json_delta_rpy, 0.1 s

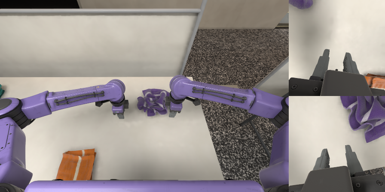R 443 -146 933, 0 0 -100, 99 -10 0, 38. L 446 124 905, 0 0 -100, -100 0 0, 34. Base. Head 0 54. Camera 123 0 1523, 58 0 -81, 0 -100 0

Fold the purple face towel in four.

{"right": {"position": {"x": 10.6, "y": -4.3, "z": -6.4}, "rotation": {"roll": 0.0, "pitch": 0.3, "yaw": 0.4}}, "left": {"position": {"x": 4.6, "y": -13.7, "z": -4.3}}}
